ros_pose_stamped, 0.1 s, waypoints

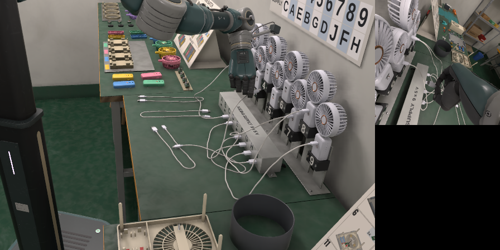R 95 -671 984, 8 -14 -99, -99 -16 -6, 0, tips 16 38 107, 19 51 108, 7 45 63, -10 43 56, -22 42 51. Base. Camera -937 -695 1470, 85 17 -51, 22 -97 4
pose: {position: {x: 0.0952, y: -0.6709, z: 0.9835}, orientation: {x: 0.758, y: -0.647, z: 0.077, w: 0.028}}
gripper: {position: 0.0000}
thumb: {thumb_x: 0.0157, thumb_y: 0.0380, thumb_z: 0.1067}
index: {index_x: 0.0192, index_y: 0.0508, index_z: 0.1080}
middle: {middle_x: 0.0067, middle_y: 0.0454, middle_z: 0.0627}
ring: {ring_x: -0.0102, ring_y: 0.0434, ring_z: 0.0560}
little: {little_x: -0.0220, little_y: 0.0418, little_z: 0.0506}
base: {forward: 0.0000, left: 0.0000, turn_left: 0.000}

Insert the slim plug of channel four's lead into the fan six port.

pose: {position: {x: 0.0953, y: -0.6712, z: 0.9833}, orientation: {x: 0.758, y: -0.647, z: 0.077, w: 0.029}}
thumb: {thumb_x: 0.0189, thumb_y: 0.0451, thumb_z: 0.1027}
index: {index_x: 0.0207, index_y: 0.0433, index_z: 0.1031}
middle: {middle_x: 0.0067, middle_y: 0.0454, middle_z: 0.0628}
ring: {ring_x: -0.0103, ring_y: 0.0435, ring_z: 0.0560}
little: {little_x: -0.0222, little_y: 0.0418, little_z: 0.0506}
base: {forward: -0.0007, left: -0.0009, turn_left: 0.000}
